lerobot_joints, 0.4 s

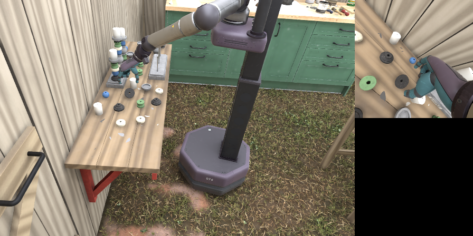R joints -74 90 -56 92 -45 -35 103, 535 298 900, 2 -5 -100, 90 44 0, 51, tips 15 2 125, 15 91 125, 6 44 74, -10 40 66, -21 39 60. Torso joints 887. Base. Camera 32 1362 1625, 16 -75 -64, -97 -25 6
{"j1.pos": -73.9, "j2.pos": 90.1, "j3.pos": -56.5, "j4.pos": 92.1, "j5.pos": -44.6, "j6.pos": -34.7, "j7.pos": 102.5, "grip.pos": 53, "thumb_x.pos": 14.8, "thumb_y.pos": 1.7, "thumb_z.pos": 124.7, "index_x.pos": 14.9, "index_y.pos": 91.5, "index_z.pos": 125.1, "middle_x.pos": 6.2, "middle_y.pos": 43.5, "middle_z.pos": 74.3, "ring_x.pos": -9.8, "ring_y.pos": 40.2, "ring_z.pos": 66.4, "little_x.pos": -21.3, "little_y.pos": 38.8, "little_z.pos": 59.8, "t1.pos": 887.4, "forward.pos": 0.0, "left.pos": 0.0, "turn_left.pos": 0.0}

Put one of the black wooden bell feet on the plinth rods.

{"j1.pos": -61.7, "j2.pos": 90.4, "j3.pos": -51.4, "j4.pos": 90.4, "j5.pos": -37.7, "j6.pos": -54.1, "j7.pos": 98.0, "grip.pos": 53, "thumb_x.pos": 14.8, "thumb_y.pos": 1.4, "thumb_z.pos": 124.7, "index_x.pos": 14.8, "index_y.pos": 91.5, "index_z.pos": 125.0, "middle_x.pos": 6.3, "middle_y.pos": 43.5, "middle_z.pos": 74.4, "ring_x.pos": -9.8, "ring_y.pos": 40.2, "ring_z.pos": 66.5, "little_x.pos": -21.1, "little_y.pos": 38.8, "little_z.pos": 59.9, "t1.pos": 887.4, "forward.pos": 0.0, "left.pos": 0.0, "turn_left.pos": 0.0}
